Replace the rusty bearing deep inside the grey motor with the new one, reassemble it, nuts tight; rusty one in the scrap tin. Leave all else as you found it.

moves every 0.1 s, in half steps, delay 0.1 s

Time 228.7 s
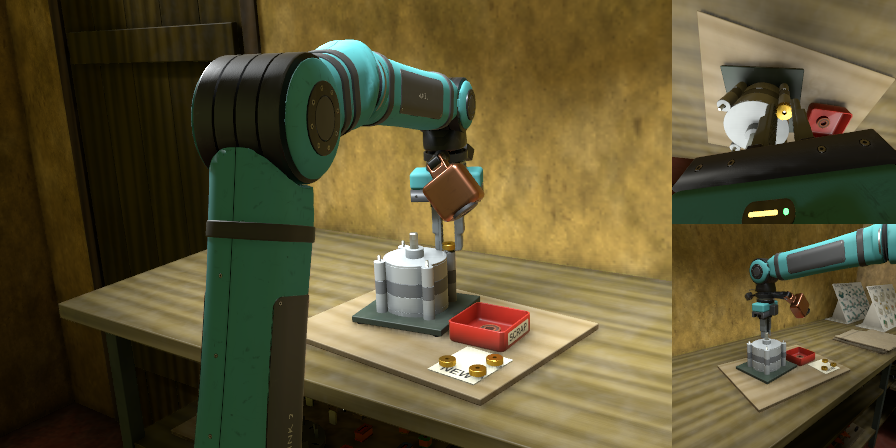C515 R541594564501600500596500471020

R496498495498484501510
R496498493498464501509
R498498494500426500500
R499498496500392500500
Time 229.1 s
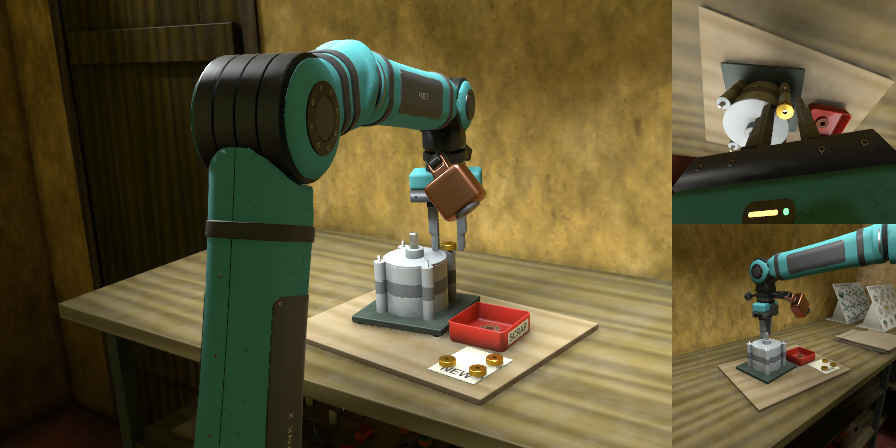C515 R541594563500600500597500478030

R500496497500366500500
R500496497500354500500
R500496497500350500500
R500498497500348500500
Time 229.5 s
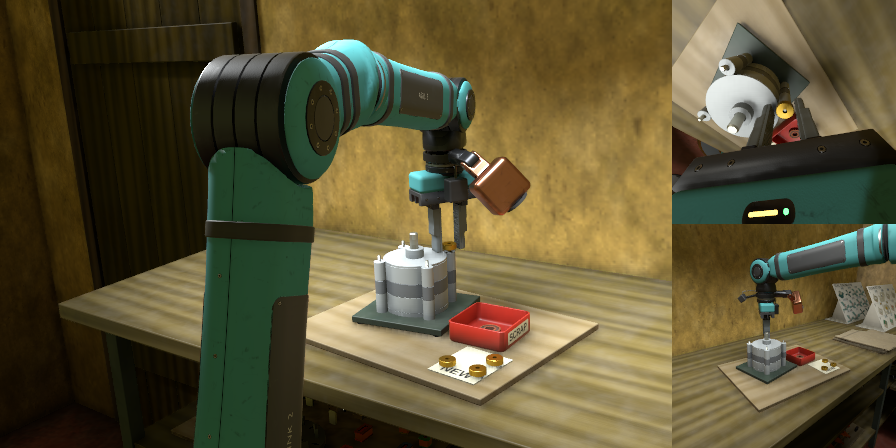C515 R541594563500600500591500541029

R499498498502348499500
R499498498502348499500
R499496498502350499500
R500496497500350500500
